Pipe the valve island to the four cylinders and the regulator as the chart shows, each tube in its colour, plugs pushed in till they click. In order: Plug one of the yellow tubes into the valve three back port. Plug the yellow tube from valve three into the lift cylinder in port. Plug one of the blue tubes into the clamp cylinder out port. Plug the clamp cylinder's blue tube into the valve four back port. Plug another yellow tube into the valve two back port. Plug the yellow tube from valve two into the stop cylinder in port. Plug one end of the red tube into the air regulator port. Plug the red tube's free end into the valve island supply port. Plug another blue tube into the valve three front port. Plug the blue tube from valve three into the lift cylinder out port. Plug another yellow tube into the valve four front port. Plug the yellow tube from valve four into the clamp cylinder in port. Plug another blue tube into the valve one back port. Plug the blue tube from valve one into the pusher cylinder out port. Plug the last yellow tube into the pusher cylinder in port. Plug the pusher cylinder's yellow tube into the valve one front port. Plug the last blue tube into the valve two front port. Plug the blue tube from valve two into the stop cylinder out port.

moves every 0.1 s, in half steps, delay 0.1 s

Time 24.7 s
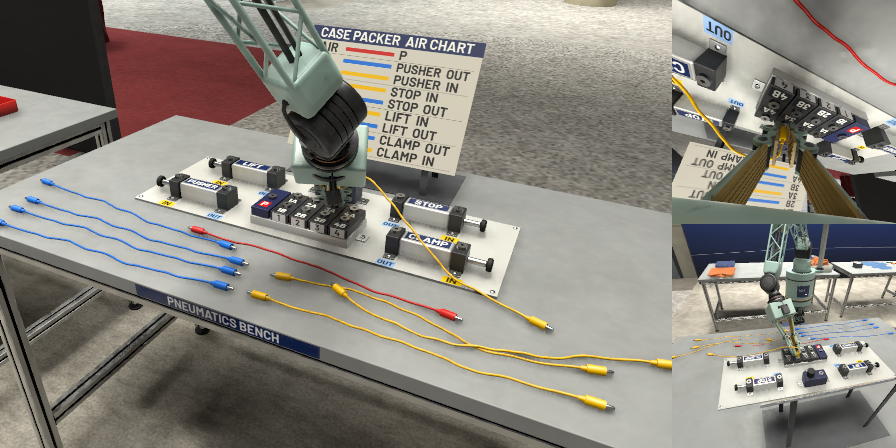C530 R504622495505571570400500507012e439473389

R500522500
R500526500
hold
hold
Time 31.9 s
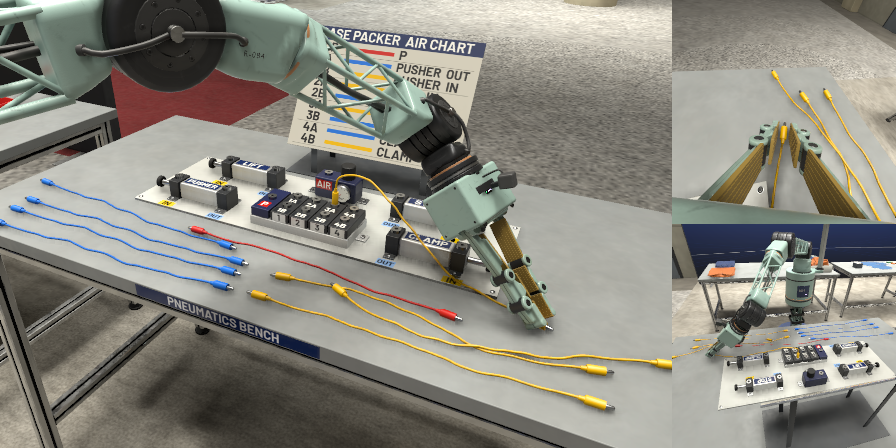C530 R585636425552571453433500426014e455527401

hold
hold
hold
R496482502
R490460505
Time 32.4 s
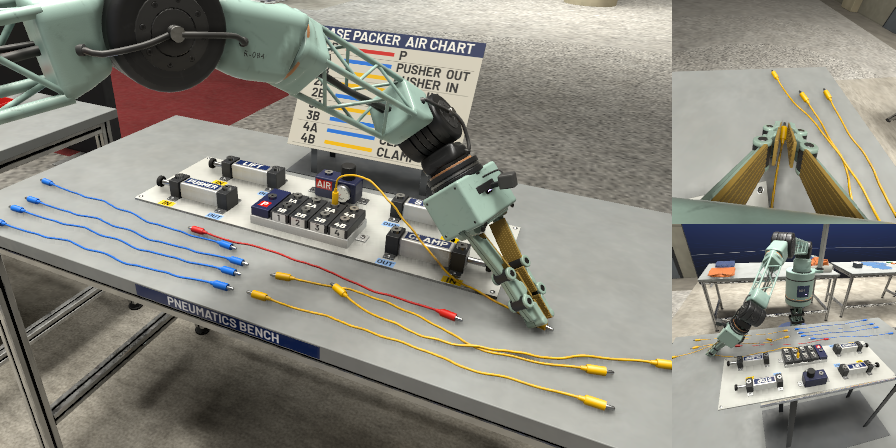C530 R585635425552571453433500426012e454525401

R482438511503502503500
R477428514505504507500
R461420519506506511500
R447418525508508515500
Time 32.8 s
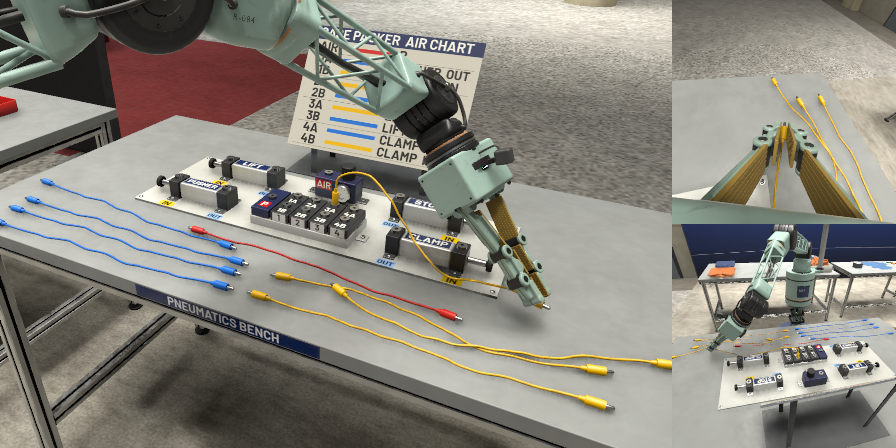C530 R581622428551573454433501426012e451511400

R432426533508510518500
R424438539509510519500
R417452543509510519500
R410464545511512521500
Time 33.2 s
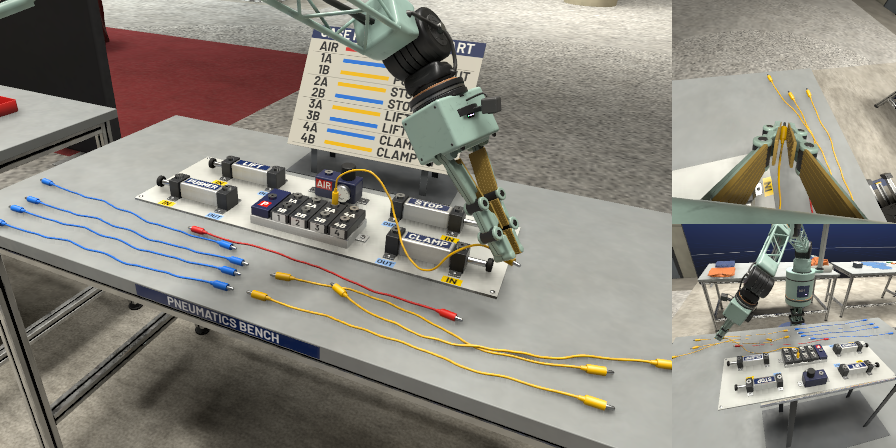C530 R566607435541580457429499429012e444497402

R409478546511514521500
R409486546512514522500
R407492548514514523500
R407494545515514522500
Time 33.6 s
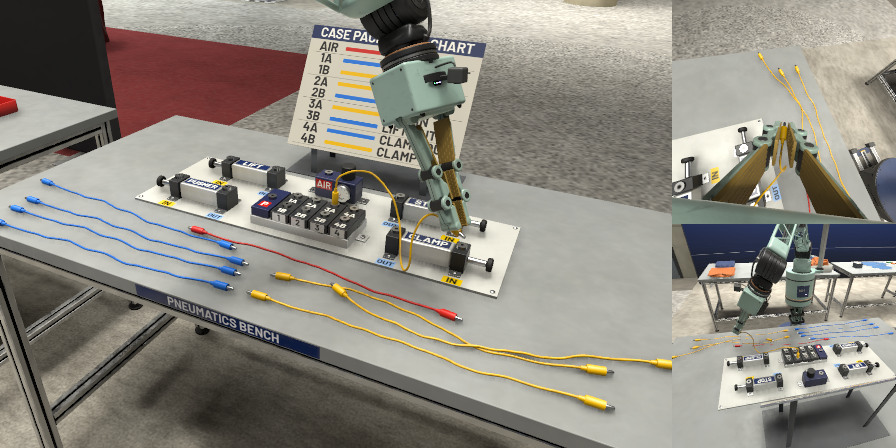C530 R546602445528588461424496435012e438490404

R407496545516516521500
R407494548518516522500
R409498546518516522500
R408496543521516522500
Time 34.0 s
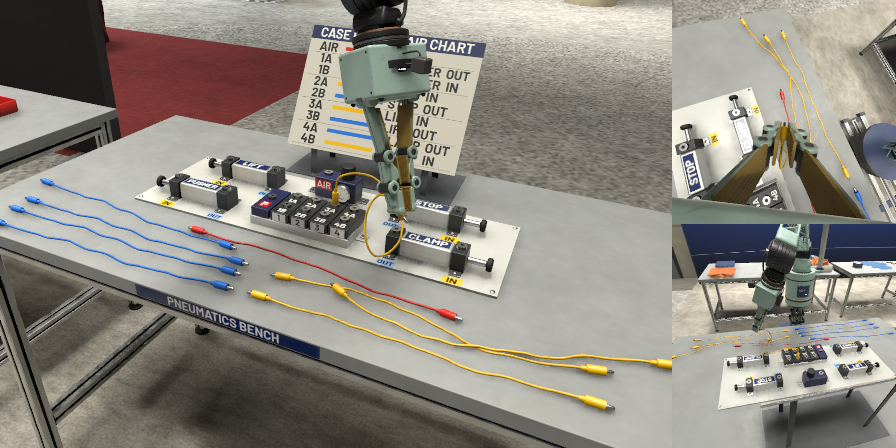C530 R526601455514594470419493442012e433482405

R407496542522516520500
R408494543523518519500
R407496542523518519500
R407496542523516516500
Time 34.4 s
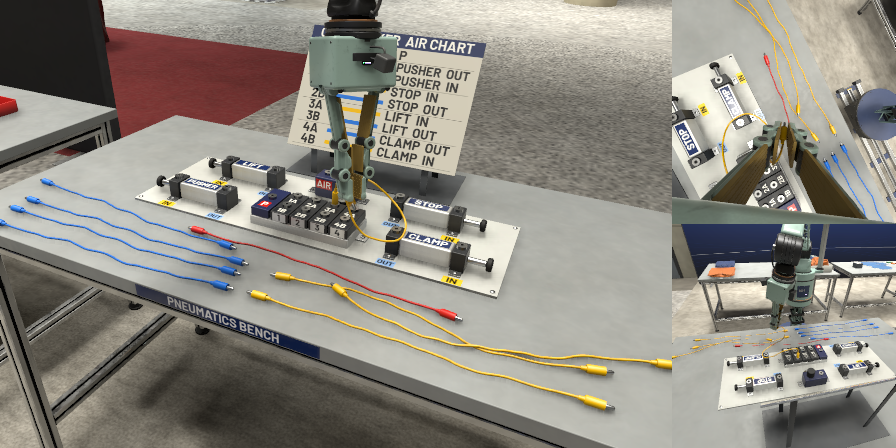C530 R506601464500598483413492451012e427471402

R406496544526516516500
R405496541527518514500
R407496539529518513500
R405496541529516510500
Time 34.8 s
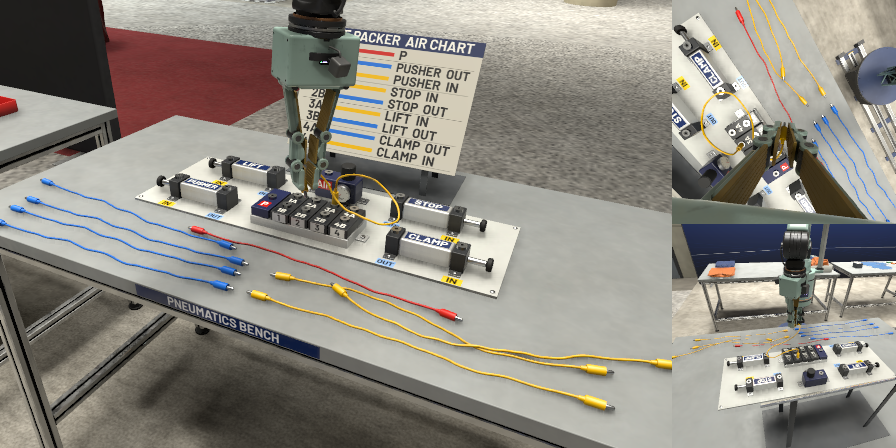C530 R486600473492600500408493461012e419458398

R404496539529514510500
R404496539530514509500
R404496539530514509500
R404498542530514509500
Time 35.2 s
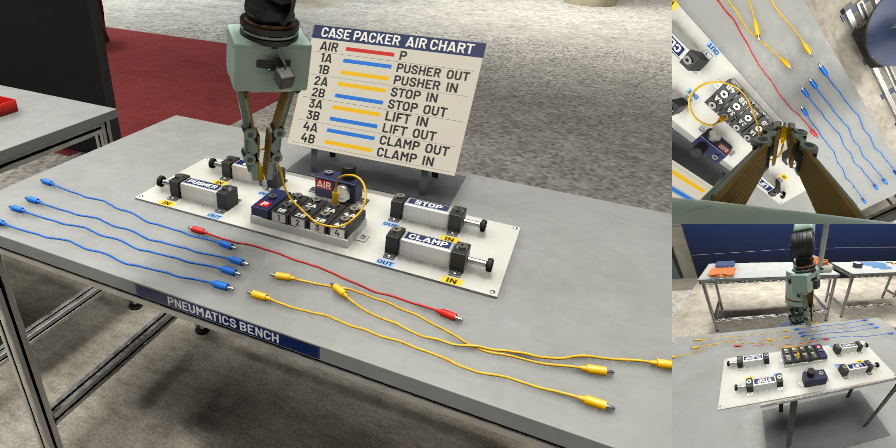C530 R465600482489597522405496470012e409446394

R413500553531512507500
R426500565530510506500
R447500579530510506500
R467500592530510506500
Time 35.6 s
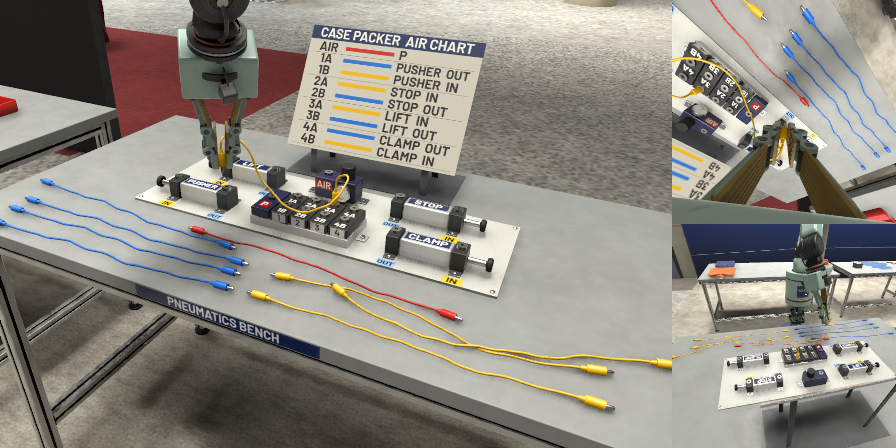C530 R447600494489590542402498479012e402441395

R486502598528510504500
R499502602530508503500
R503508603530508503500
R504516605528508502500
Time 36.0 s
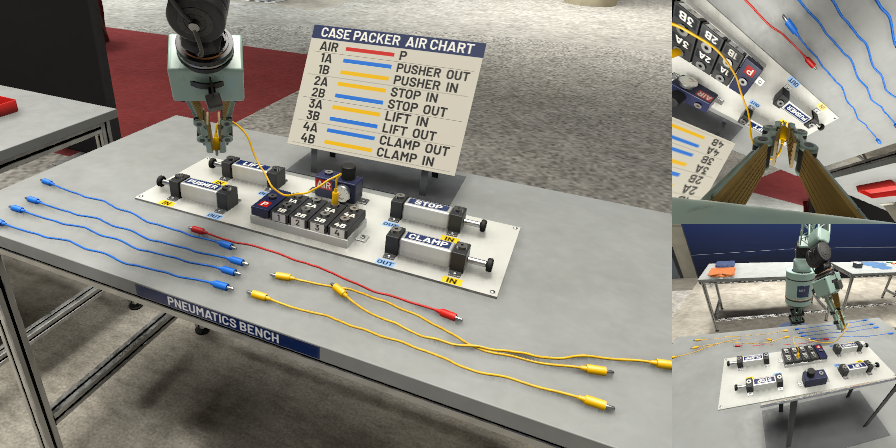C530 R444601515490581558401499485012e403448402

R500528598527508500500
R498536591524506500500
R496544581517504499500
R496544570
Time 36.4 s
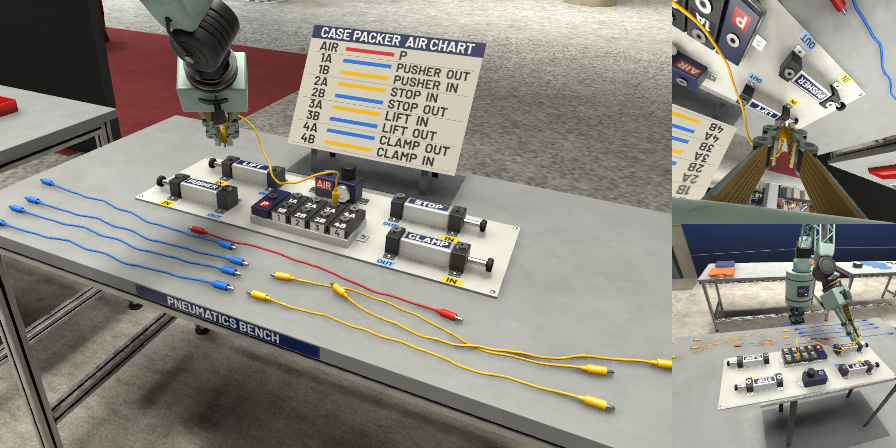C530 R444608534491572569401499488012e405461413

R495536555
R496530548504502498500
R499526540
R500520533
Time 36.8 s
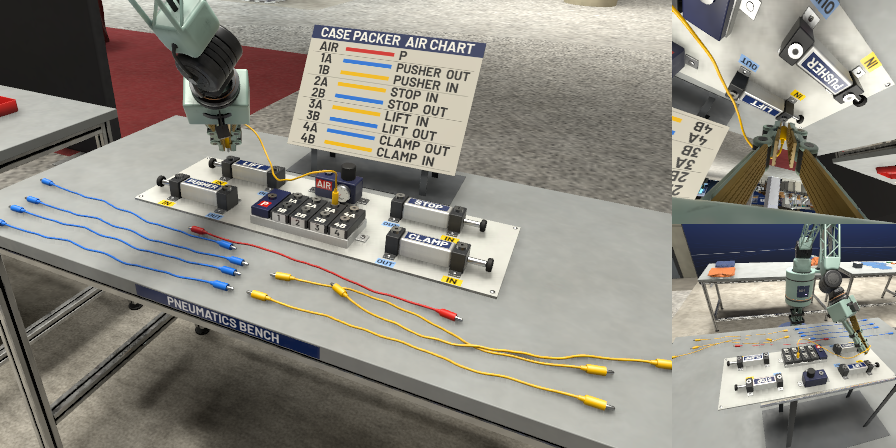C530 R442615546492571570401499489012e404470420

R500516527
R498512523
R499506513
hold
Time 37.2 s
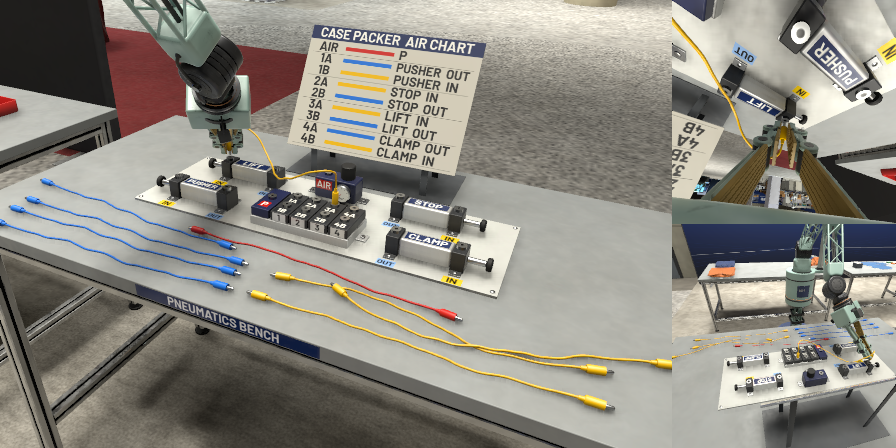C530 R442619551492570571401500489012e404474423

hold
hold
hold
R500502500
R500506500
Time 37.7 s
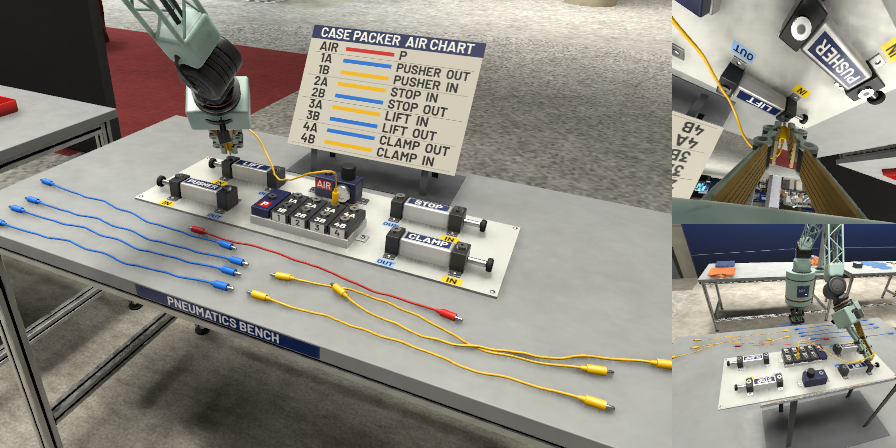C530 R442619551492570571401500489012e404474423

R500508500
R500510500
R500510500
R501512501
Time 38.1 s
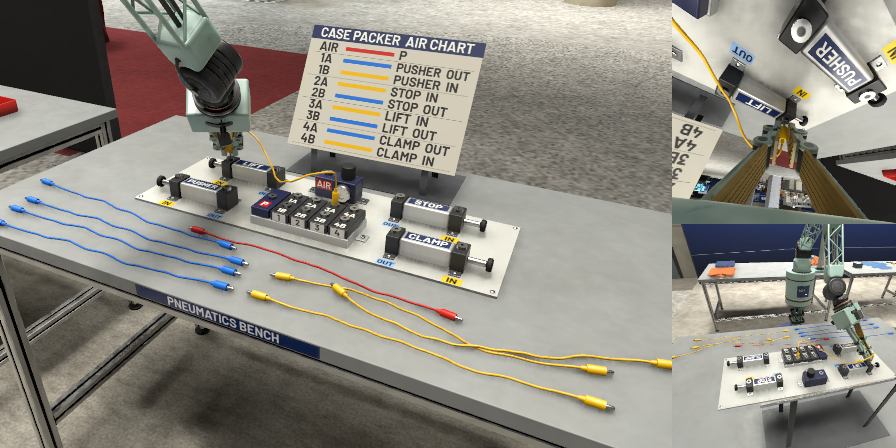C530 R442621551492570571401500489012e405475423

R501512501
R500514500
R500516500
R500518500
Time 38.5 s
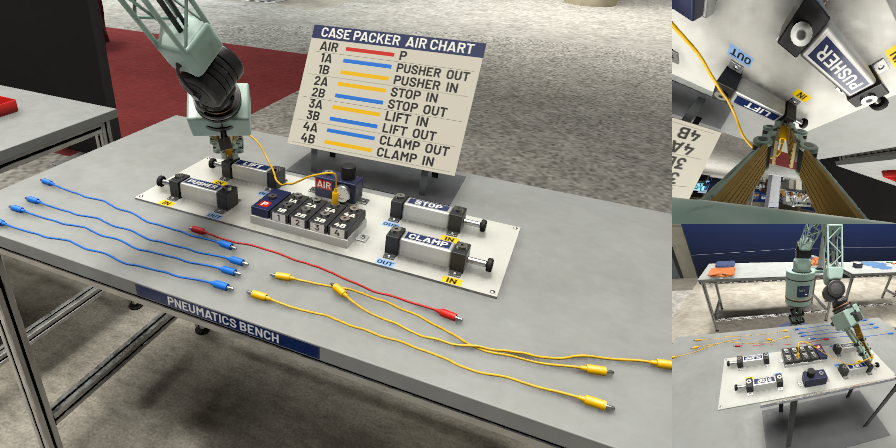C530 R442622551492569572401500489012e405476424

R500522500
R500524500
R500524500
R501518499
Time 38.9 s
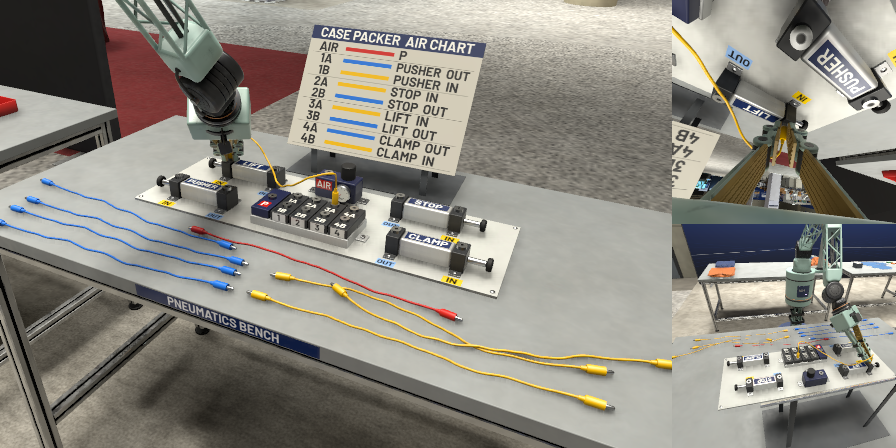C530 R442623551492568573401500489012e406478424

hold
hold
R501508499
R500498500
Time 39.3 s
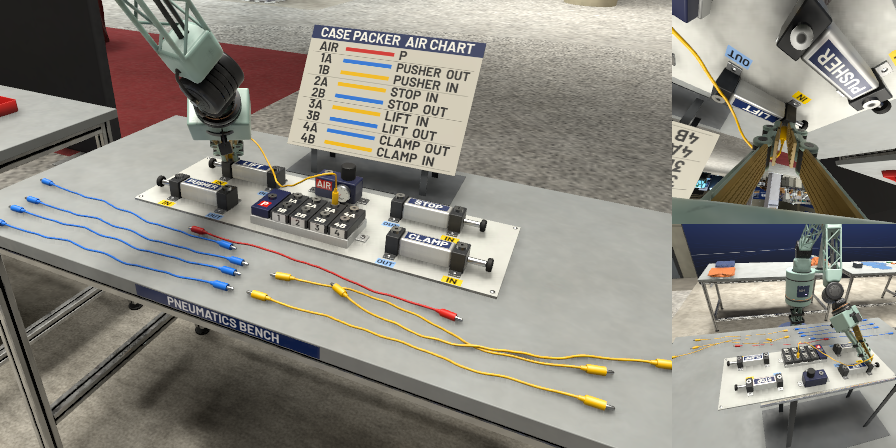C530 R442623551492568573401500489012e406477424

R500496500
R501498499501502499500
hold
hold
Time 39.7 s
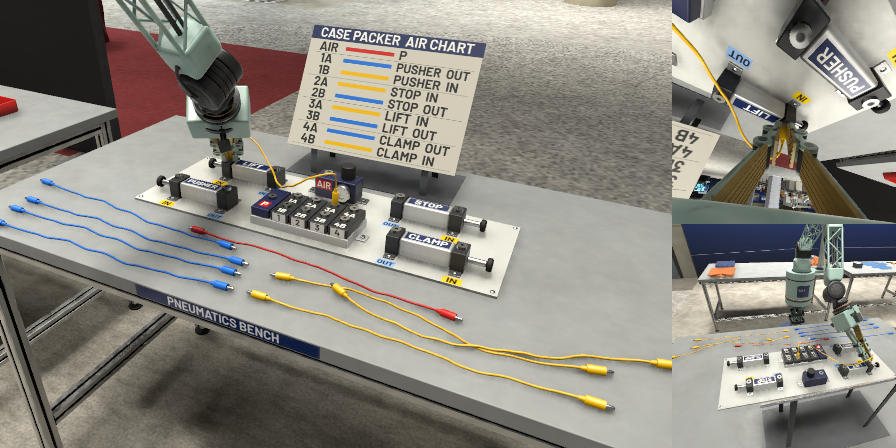C530 R442623551493569572400501490012e405477424

hold
R501500501501500499510
R503500500503502500509
hold
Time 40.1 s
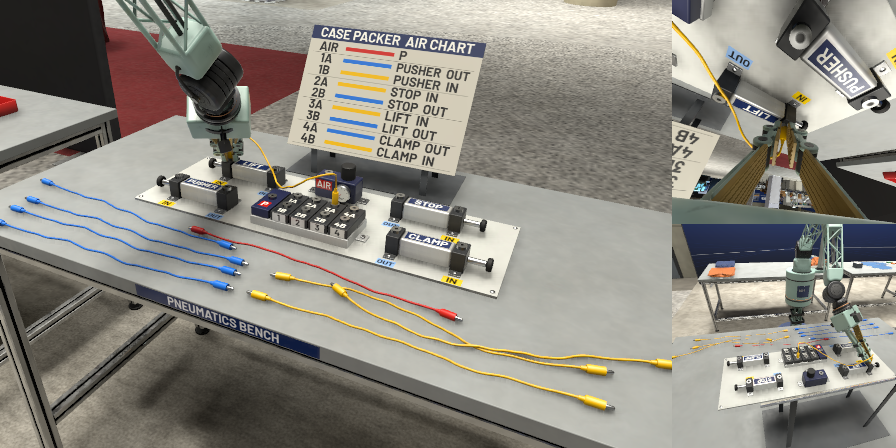C530 R442623551492570571401500489012e405477424

R500500500
hold
hold
hold
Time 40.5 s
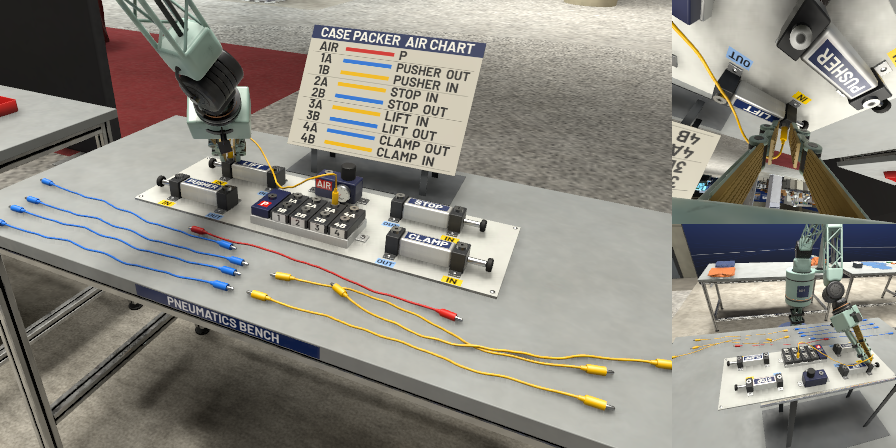C530 R442623551493570571401500490021e405477424

hold
R501488487
R503474473
R504456457
R505454450496498499500
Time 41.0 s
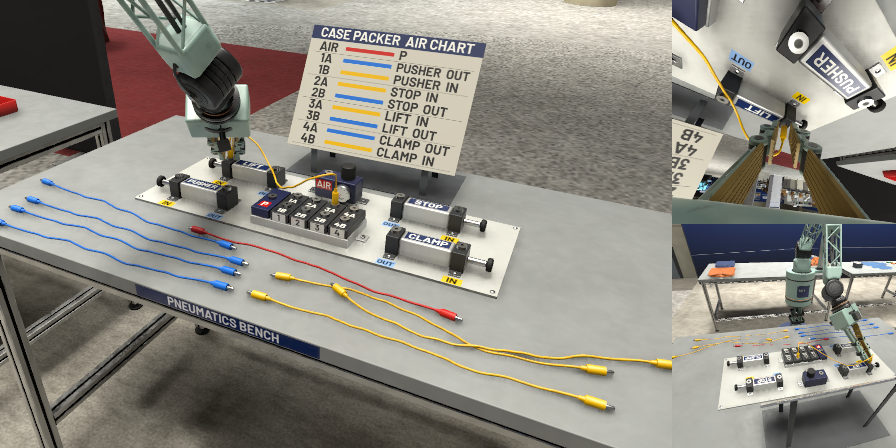C530 R443619547493569572400500490021e405471420

R505454453488494495500
R504460457481490491500
R503470462477488487500
R503474462477488487500
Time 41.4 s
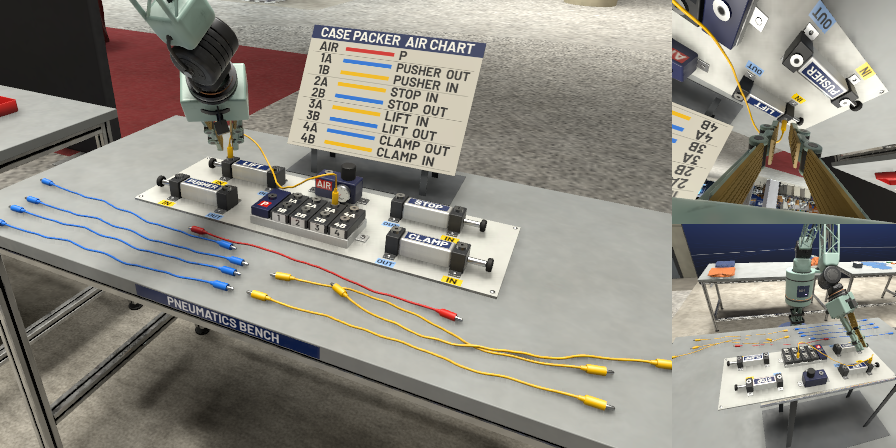C530 R444610537494575566401505485021e402460414

R501478463477488487500
R500482465475488485500
R498486463474488484500
R498490463474488484500
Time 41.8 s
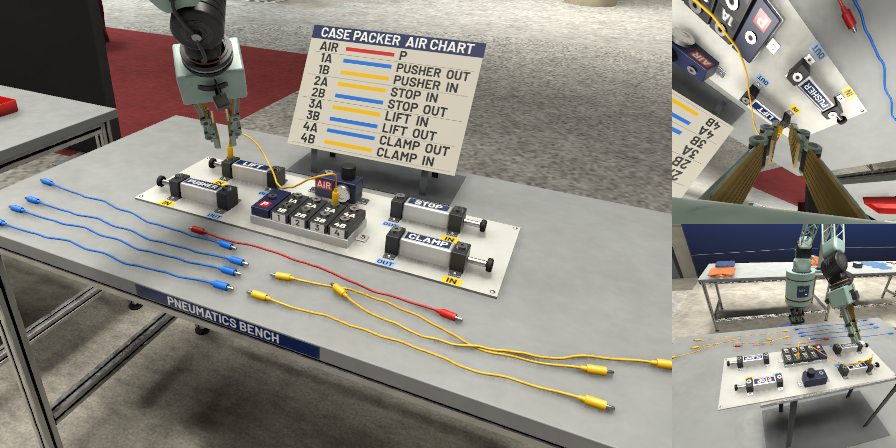C530 R443605530497585553404512475021e397454412

R497492462472486483500
R496496461468486482500
R494500462467486480500
R494502462468486479500
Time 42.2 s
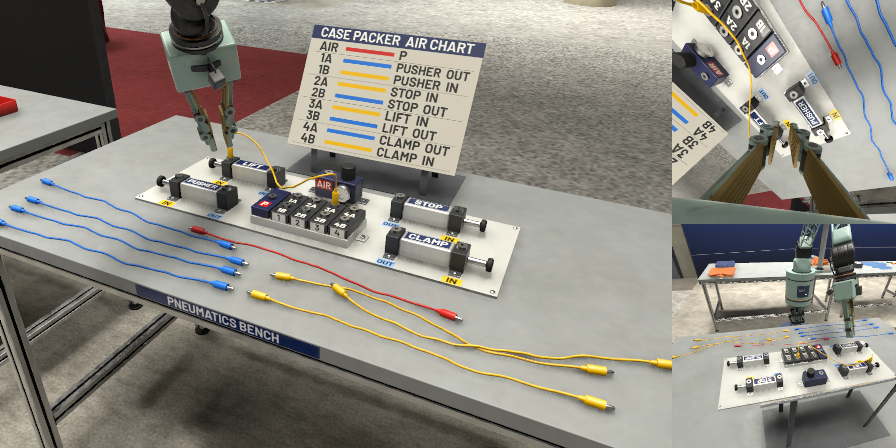C530 R443604521503593536409517462021e391451412

R491506462468484479500
R491510465466484477500
R491510465467486477500
R490510466466486477500
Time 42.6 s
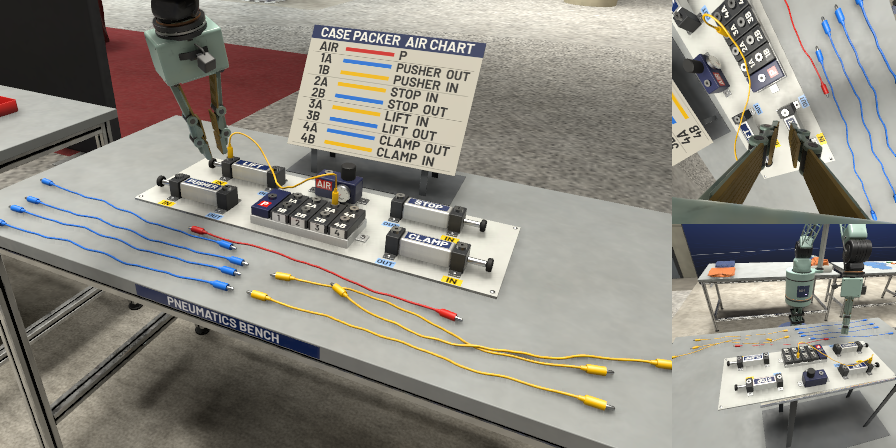C530 R441605513513598517417520448021e385451416

R490510466466486477500
R492512468467486477500
R490512466468486479500
R490514466468484479500
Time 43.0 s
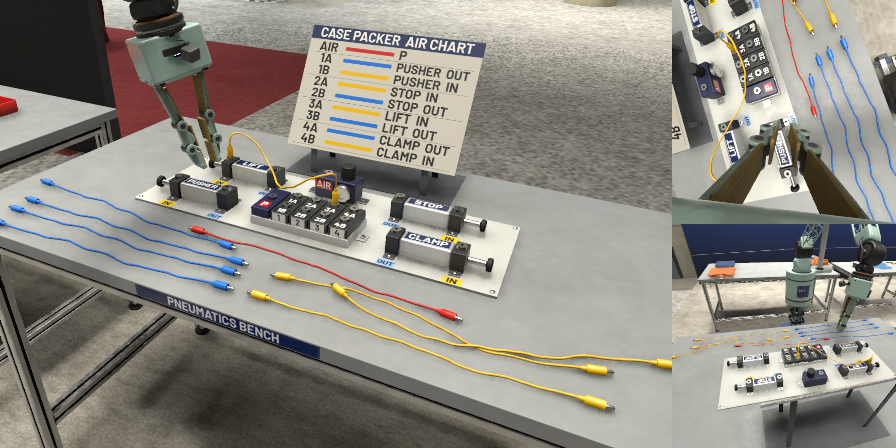C530 R438607506527596498427519434021e377454422

R490516466468484476500
R490520466468486476500
R490524464468486476500
R493530463467484477500
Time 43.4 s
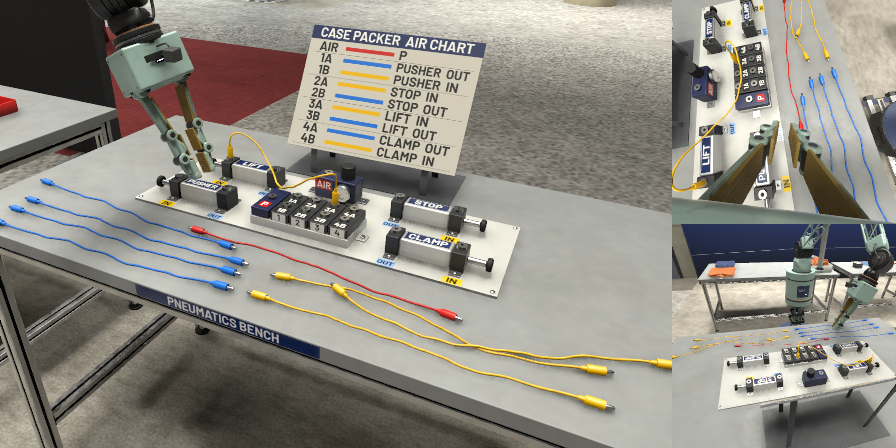C530 R436611498541589482438513423021e370459430

R493532463469484477500
R496540463471486479500
R499540466472488480500
R502538474480490484500
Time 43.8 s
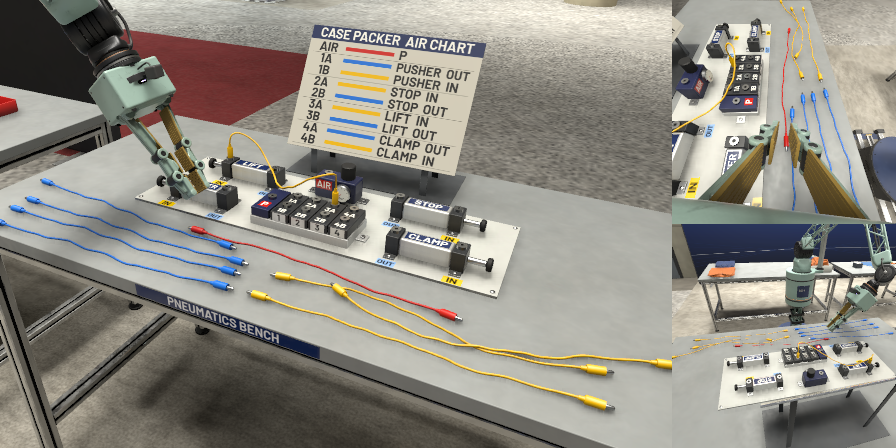C530 R435618490556577470449504414021e364469438

R503534481485494489500
R504526484
R502522489
hold
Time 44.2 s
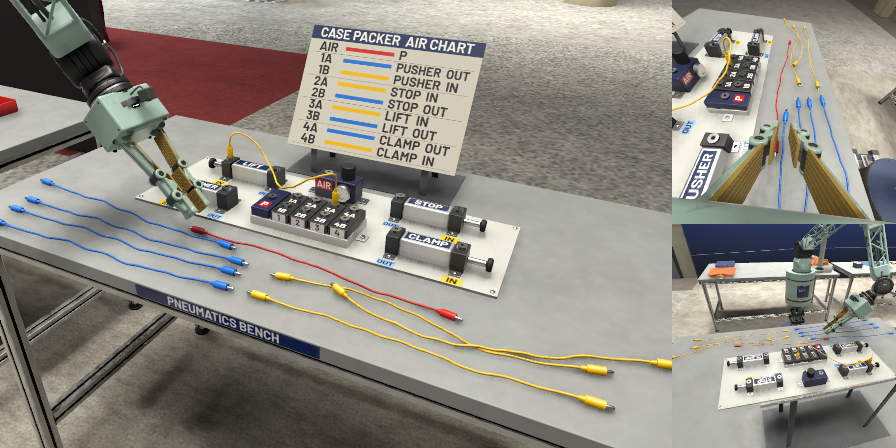C530 R435625486562571466452500412021e364474441

R501504499
hold
hold
R501502499
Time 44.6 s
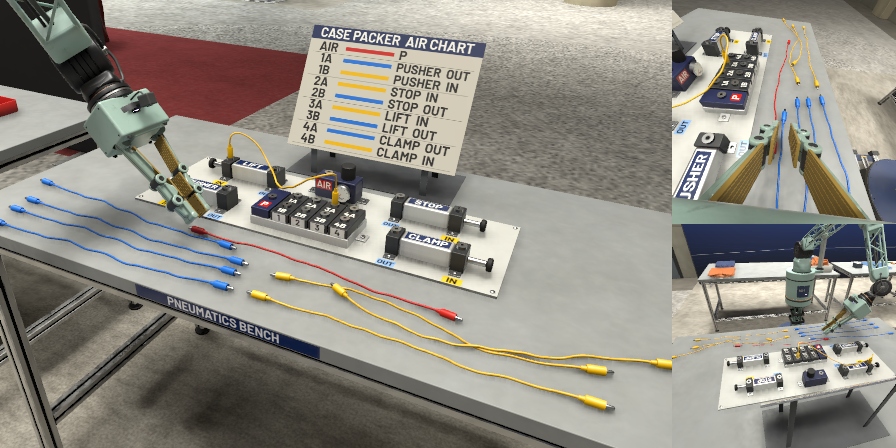C530 R435626485562571466452500412021e364474441

R514506491
R529512483
R544518476
R550520472
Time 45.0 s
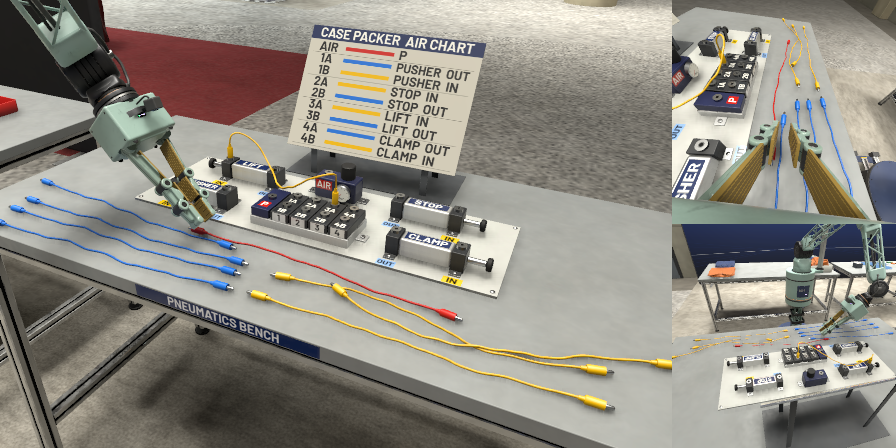C530 R441628482562571466452499412021e368475441

R547522473
R536522479
R523522486501500499500
R512520492
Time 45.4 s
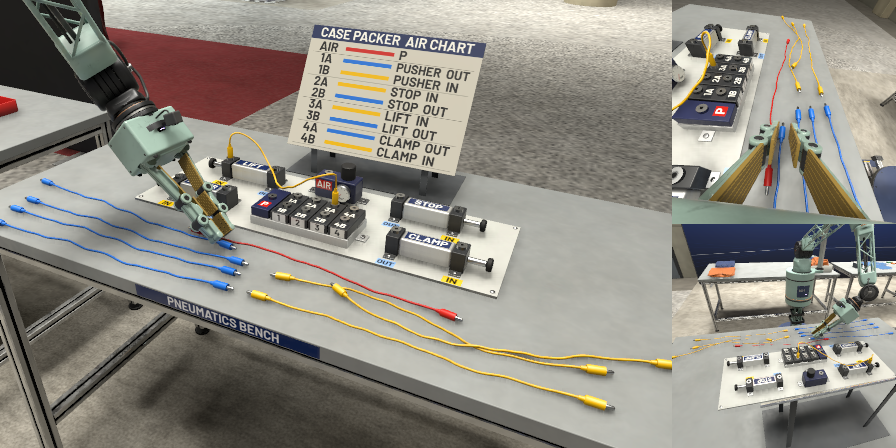C530 R449633477561571466451500413021e374478440

R506512497
hold
R498500496
R495500493
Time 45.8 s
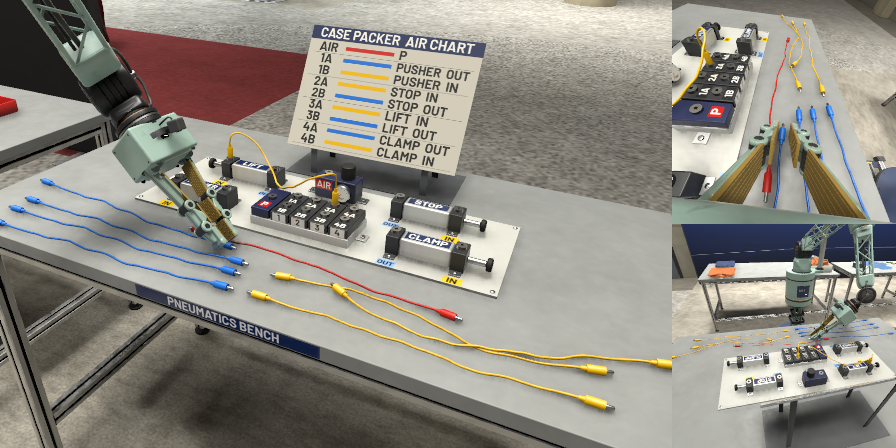C530 R450634476562571466451500413021e375479440

R497500494
hold
R500504500
R500508500
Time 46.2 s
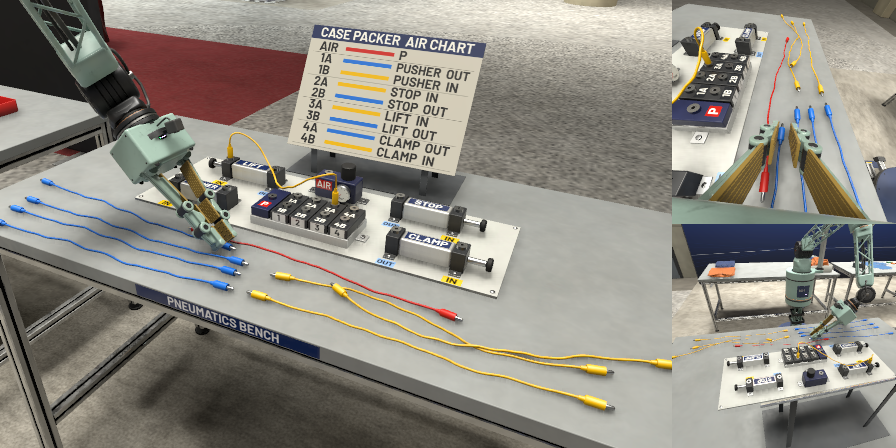C530 R449635476562571466452500413021e375478440

R500508500
hold
hold
R500500500500500500490
R500500500500500500490
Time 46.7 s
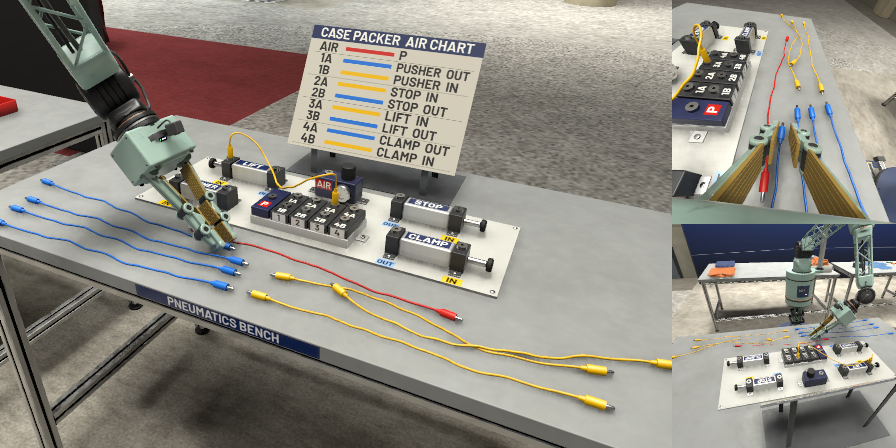C530 R449636476562571466451500413021e375479441

R500500500500500500490
R500500500500500500482
hold
hold
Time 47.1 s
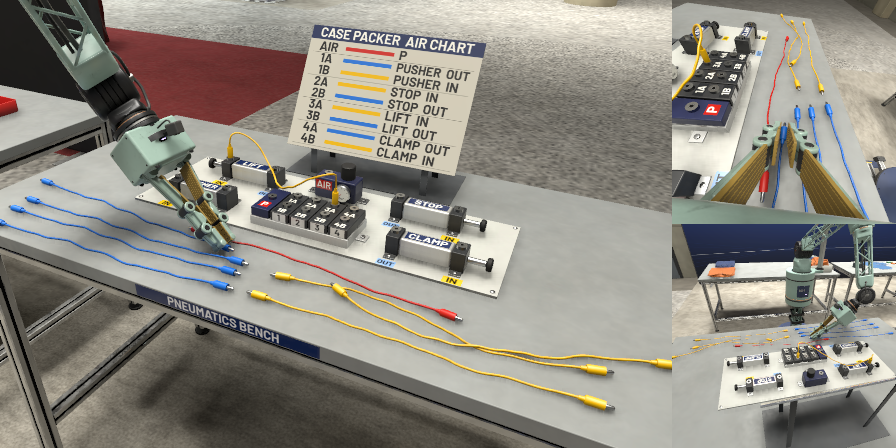C530 R449636476562571466451500413012e375479441

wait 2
R504482496
R508464491501500501500
R512444487509504505500
R519436482515508511500
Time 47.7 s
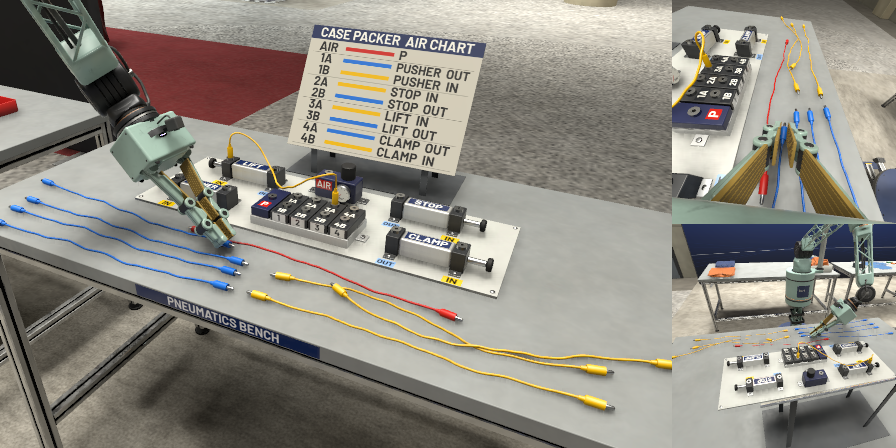C530 R450630475562571467452501412012e375472436

R526432475522512517500
R531438472528514520500
R534446469529516521500
R537456466531516523500
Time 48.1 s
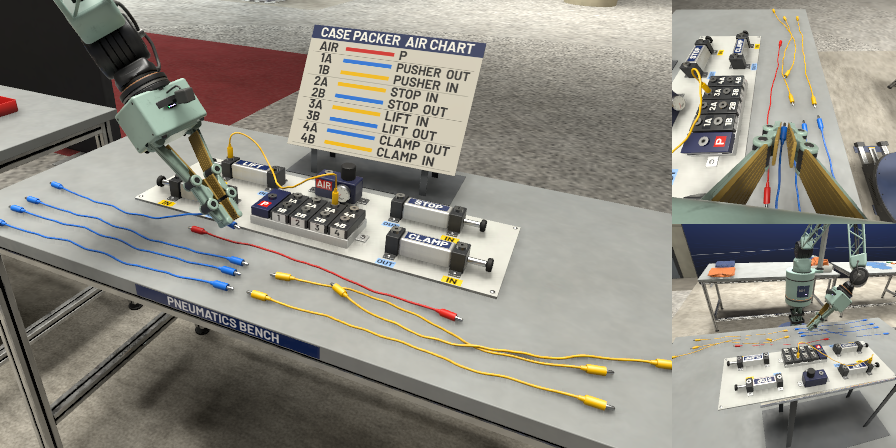C530 R456617469551582475444510418012e382454420

R539464463531516523500
R541470461531516523500
R542476460528516523500
R542478460528518523500
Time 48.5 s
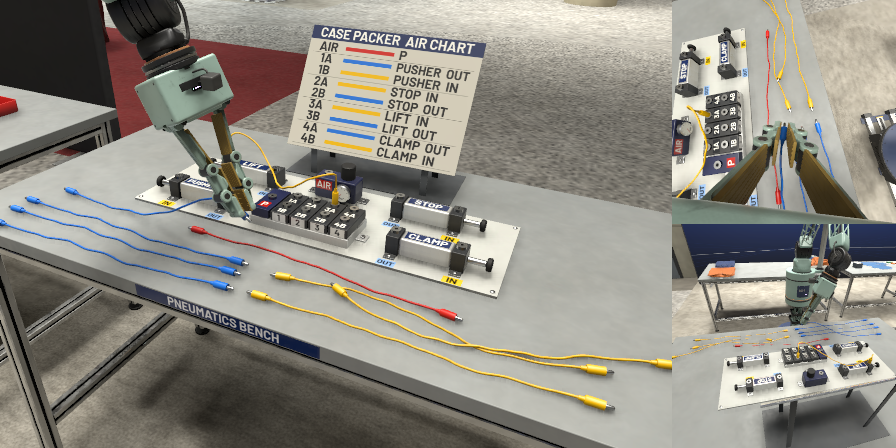C530 R464609461536593489433518428012e393442402

R542482460528518523500
R542484460529518521500
R542488460529518521500
R541490459528518523500
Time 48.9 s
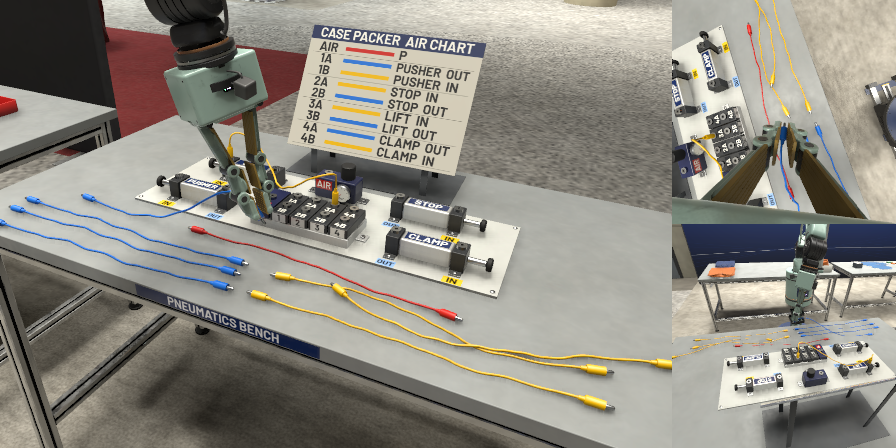C530 R473606453521598505421520442012e403436387

R544492459528518523500
R544494459526518522500
R543496456528520520500
R545498454528522520500
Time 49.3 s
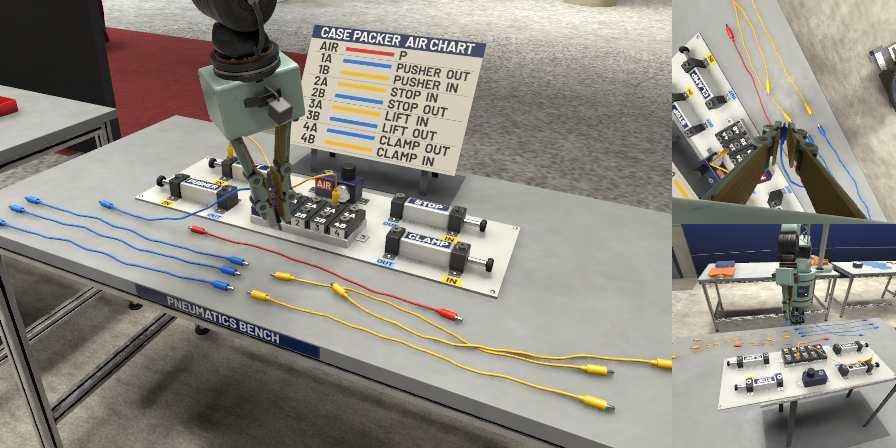C530 R482604444508597521411517458012e414435373

R546498453528522520500
R548500451525522520500
R549502450525524517500
R552502450523526516500
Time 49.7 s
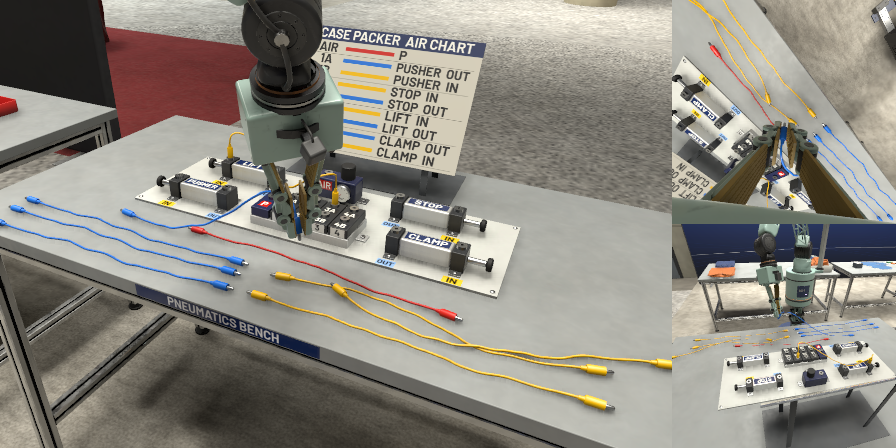C530 R492604434500592538403510476012e426437360

R556502451523528513500
R562504459523530513500
R567506483520532510500
R570510515519532506500
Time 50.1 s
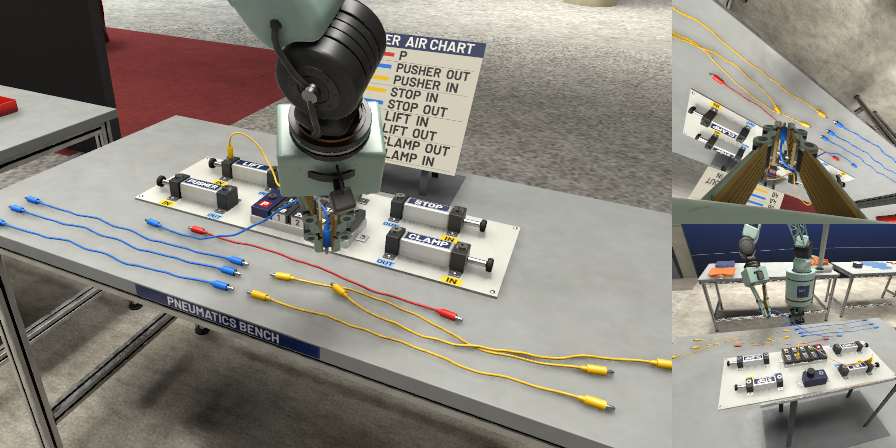C530 R505604424501585553400501499012e436442350

R560512550517532502500
R547510573517534496500
R538514586515534492500
R533516588515532489500
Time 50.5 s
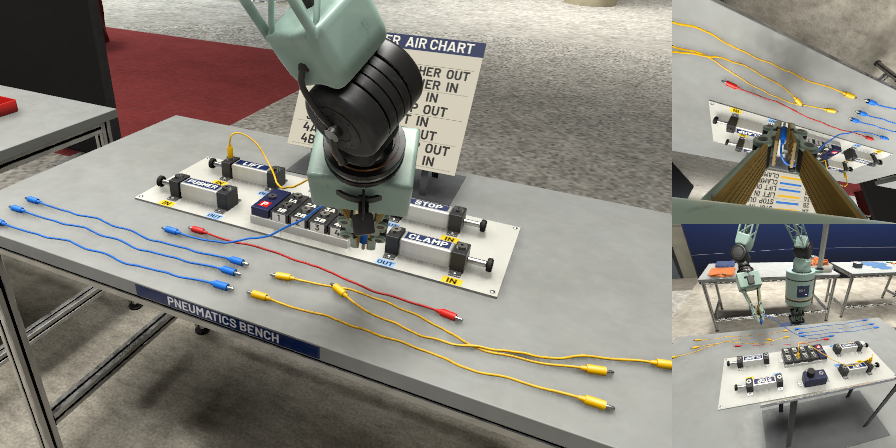C530 R517607436511578561402496522012e440449355

R530522585515528489500
R530528582512524490500
R529532578508516491500
R526530570
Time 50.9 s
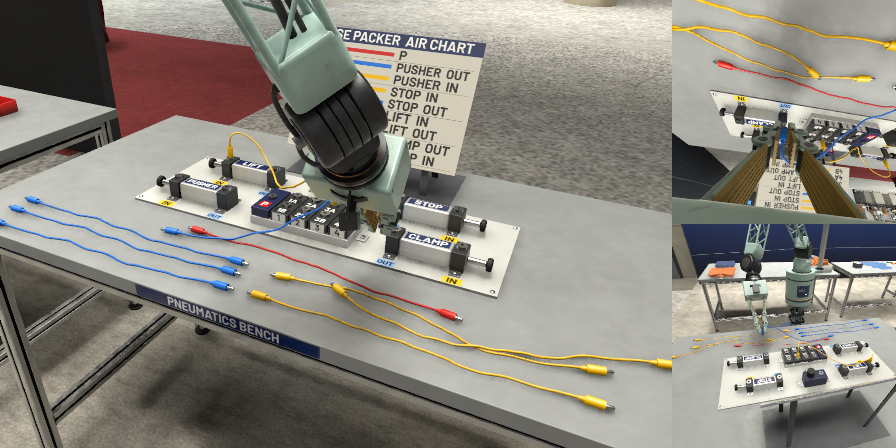C530 R524612453526572564408499539012e441457367

R522522559
R519518550
R514514540
R513512536
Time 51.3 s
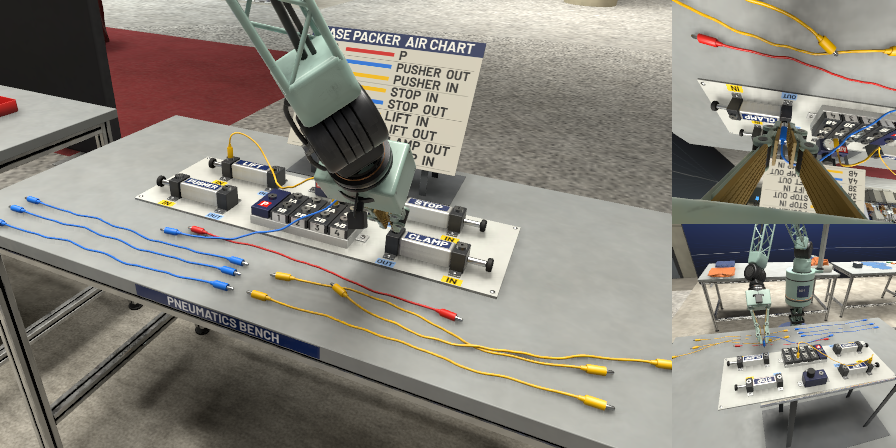C530 R530617465528572564409500541012e443464374

R510508531
R507506522
R503502514
hold
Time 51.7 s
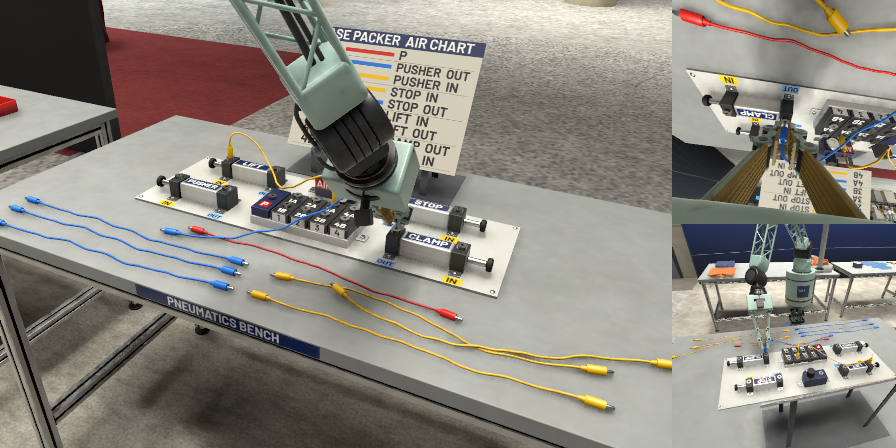C530 R532619470529571564409500541012e444467377

hold
R500500500
hold
hold
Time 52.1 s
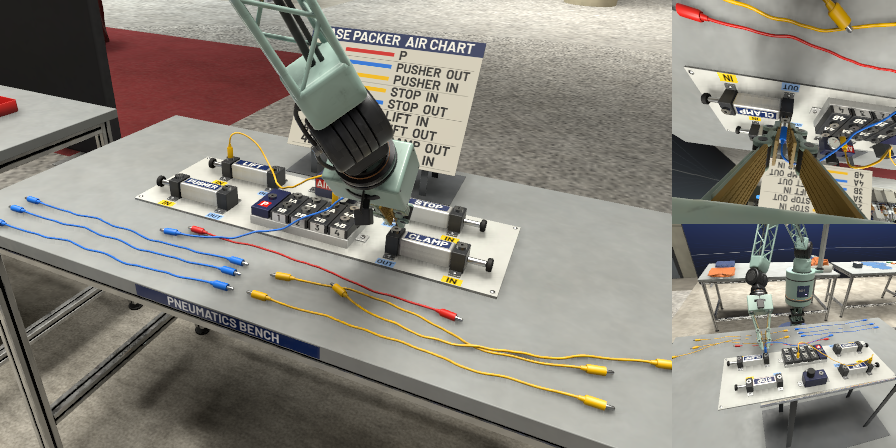C530 R532619471529571564409500541012e444467377

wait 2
R500504500
R500508500
R501510501
R500510500
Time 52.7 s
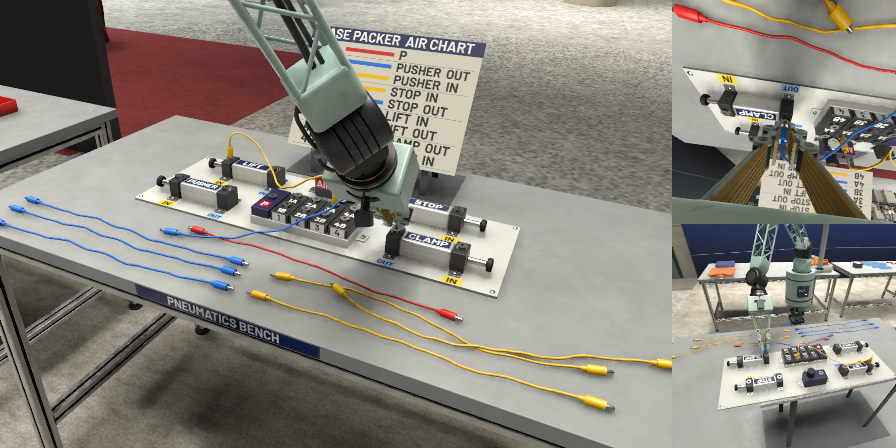C530 R532620471529571564409500541012e444468377

R500512500
R501514499
R500516500
R500516500
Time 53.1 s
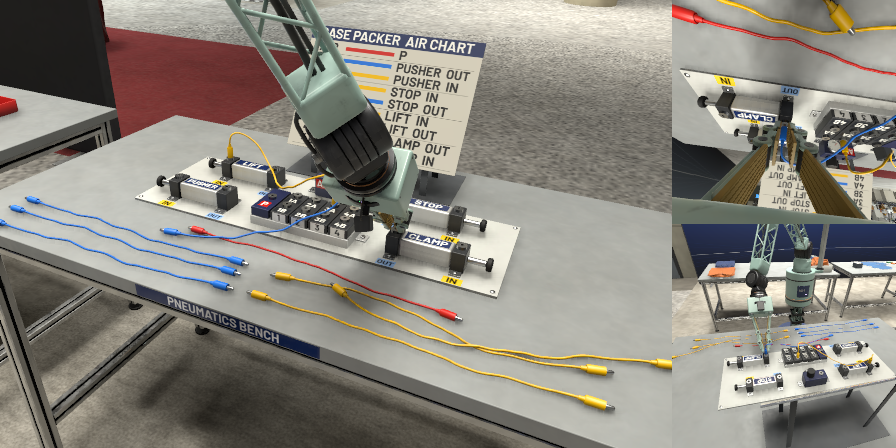C530 R532622471529571565409500540012e445470378

R500518500
R501522499
R501524499
R500524500
